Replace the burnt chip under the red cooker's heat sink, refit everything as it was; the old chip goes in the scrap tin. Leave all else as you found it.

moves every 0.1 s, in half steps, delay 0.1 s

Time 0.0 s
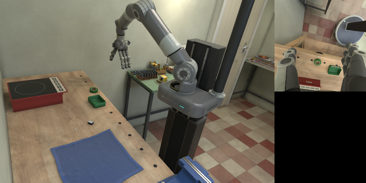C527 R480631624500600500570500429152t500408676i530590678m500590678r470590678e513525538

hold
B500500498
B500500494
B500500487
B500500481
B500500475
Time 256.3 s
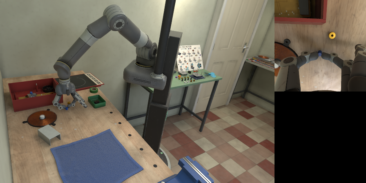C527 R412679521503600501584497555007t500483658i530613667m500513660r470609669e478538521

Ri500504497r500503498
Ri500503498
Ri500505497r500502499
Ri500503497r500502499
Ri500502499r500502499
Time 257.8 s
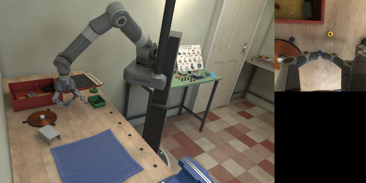C527 R412671521502600501584497555007t500483658i530615665m500513660r470614666e480534523

R489410502
R459424506
R430448511500498500500
R409476511
R402494513
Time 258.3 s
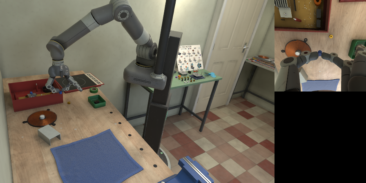C527 R401651522502600501583498555007t500483658i530615665m500513660r470614666e483527528

R402500513
R402502513
R401502515499498502500
R401502515
R406510512
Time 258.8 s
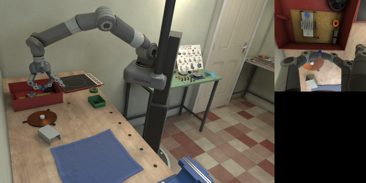C527 R376651526503600502583497556007t500483658i530615665m500513660r470614666e464542531

R415524511
R446550508
R480568503
R499562497
R501542498
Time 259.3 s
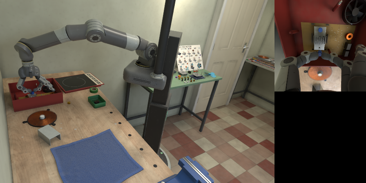C527 R358663528503600502583497556007t500483658i530615665m500513660r470614666e449560537

R500522500
hold
hold
hold
R502502501
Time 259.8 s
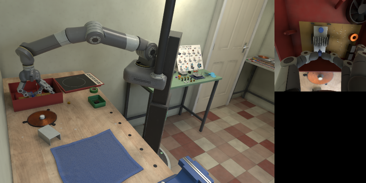C527 R358667528502600501583498556007t500483658i530615665m500513660r470614666e449563536

R502502501499500502500
R500502500499498504500
R500500500499498504500
R502502501499500504500
R502504501
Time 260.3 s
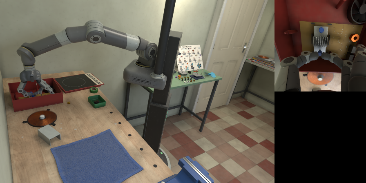C527 R358668528500600500582500557007t500483658i530615665m500513660r470614666e449561536

R500508500499500502500
R500512500
R500516500
R502514501
R502508501
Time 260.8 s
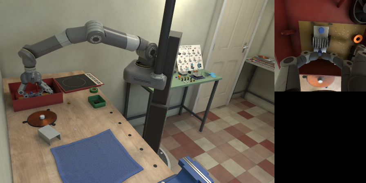C527 R358671528498600500582501557007t500483658i530615665m500513660r470614666e450562535

R500504500
hold
hold
R500506500t500507496i500507494m500490495r500508493
R500508500t500513493i500502498m500481489r500504497
R500510500t500518489i500497502m500473482r500498501
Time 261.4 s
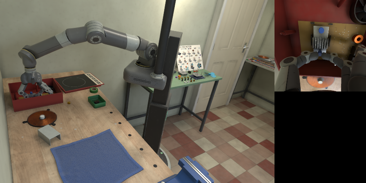C527 R358671528498600500582502557007t500483658i530616664m500513660r470615665e450562535

R500512500i500492506r500492506
R502518501i500492506
R502524501i500492505r500492505
R502530501i500492505r500492505
R502536501i500492505r500492505
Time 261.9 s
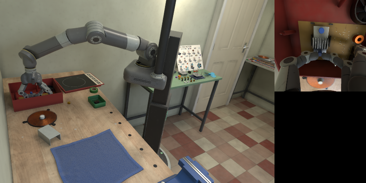C527 R358672528497600500582502557007t500483658i530610668m500514659r470610668e449562535

R502542501i500492505m500473483r500492504
R502548501
hold
R504546501r500495502
hold
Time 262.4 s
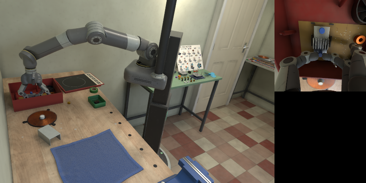C527 R358672528497600499582503557009t500483656i530600675m500515657r470599674e449563535

hold
R504534501t500514494m500476490r500497501
R504522501t500512496i500499500m500480493
R504510501t500510496m500483494
R502500501t500509497m500485495
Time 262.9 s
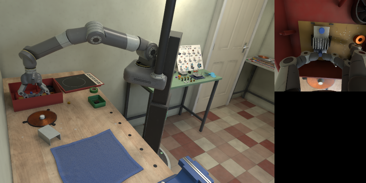C527 R358672528497600500582502557008t500483657i530599675m500515658r470594676e449563535

R502496501t500508497i500498501m500487495
R502492501i500497501m500489495r500501500
Rt500507496
R500494500m500491495
Ri500499500
hold
Rt500505497m500493496
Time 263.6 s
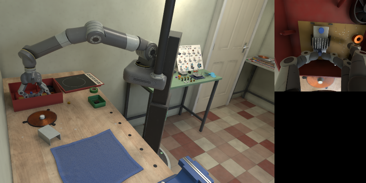C527 R358671528498600500582501557007t500483659i530594676m500513661r470595676e450562535

Rt500502499m500498499
Rt500499500i500501500m500501500
Rt500497500m500502500
Rt500496500m500504500
Rt500493500i500507497m500507500r500507497
Rt500495499i500517491r500516491
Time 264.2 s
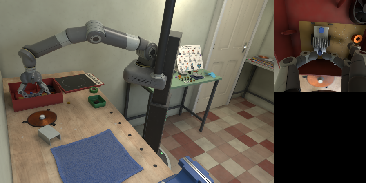C527 R358670528498600500582502557011t500481659i530596676m500515661r470595676e450561535

Rt500497499i500520488m500504499r500517491
Ri500519487r500516490
Ri500511492r500515489
Ri500509493r500511491
Rt500501500r500508493
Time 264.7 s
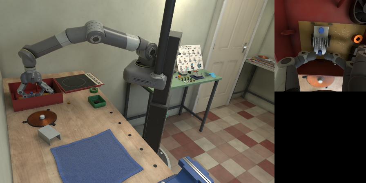C527 R358671528498600500582501557021t500477658i530619662m500521660r470616664e450561535

Rt500501500i500504496
Rr500502498
Ri500504497
R500496500t500495500i500505496m500504500
R500476500t500486501i500503497m500513500
R503450499t500483506m500520511
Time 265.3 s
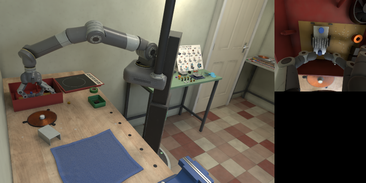C527 R358671528498600500582501557020t500477658i530623659m500521660r470624657e450561535

R510426489t500480516m500517516
R518416475500496500500t500484516i500503497
R536438449500492500500m500508509
R555468426501490498500t500496505m500505504
R561488414501490498500
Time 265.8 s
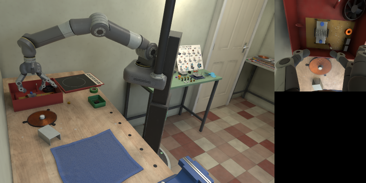C527 R361654524498600500581502558065t500454672i530622660m500543675r470624657e457550533

R562496412501490498500
R564500413501488498500
R564502413501488498500t500500499
R562500412501490498500
R561500414500490500500t500499500
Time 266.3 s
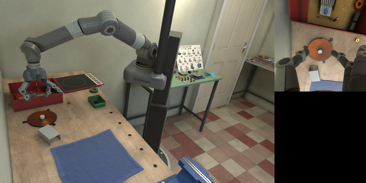C527 R378651500499600500575501567072t500451676i530622659m500547678r470624657e469545523

R563500415500488500500
R563500415501488498500
R562500412501488498500
R562500412499488497500
R562498412498488499500
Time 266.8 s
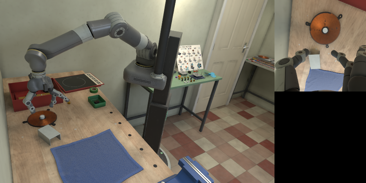C527 R398652473500600500566500575073t500451676i530622659m500547678r470624657e480546514

R560504418500490500500
R547530436500492500500
R530556460
R513558483498498499500
R503544497
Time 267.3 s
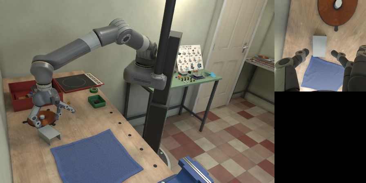C527 R411656455500600500560500580073t500451676i530622659m500547678r470624657e486552507

R500524500
R500506500500500500500
hold
R499500502
hold
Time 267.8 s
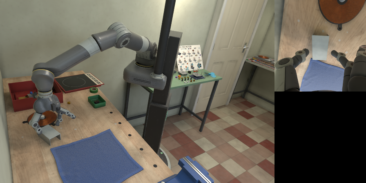C527 R412664453500600500559500580073t500451676i530622659m500547678r470624657e485555506

hold
R499512502
R499526504500498500500
R499536502
R500534500
R500526500
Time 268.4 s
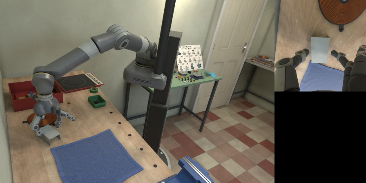C527 R412668454500600500559500581073t500451676i530622659m500547678r470624657e484558505

R499518502
R499510502
hold
hold
hold
